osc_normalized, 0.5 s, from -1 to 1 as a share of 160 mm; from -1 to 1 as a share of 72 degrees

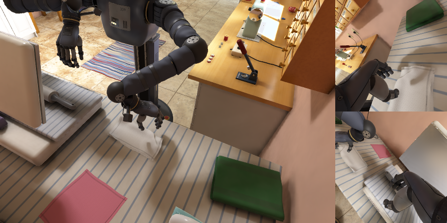R 450 20 232, 0 0 -100, 94 35 0, 40, tips 15 19 124, 21 74 125, 4 75 126, -13 75 122, -28 77 109. L 490 375 54, 0 0 -100, 65 -76 0, 46, tips 15 -16 124, 21 -77 125, 4 -78 125, -13 -78 122, -28 -79 109. Camera 956 652 723, -63 -27 -73, -44 90 4

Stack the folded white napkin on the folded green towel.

[0.000, 0.000, 0.000, 0.000, 0.000, 0.000, 0.16, 0.000, 0.000, 0.000, 0.000, 0.000, 0.000, 0.000, 0.000, 0.000, 0.000, 0.000, 0.000, 0.000, 0.000, 0.000, -0.005, -0.012, -0.020, 0.003, 0.000, 0.001, 0.03, 0.000, 0.000, 0.000, 0.000, 0.000, 0.000, 0.000, 0.000, 0.000, 0.000, 0.000, 0.000, 0.000, 0.000, 0.000]
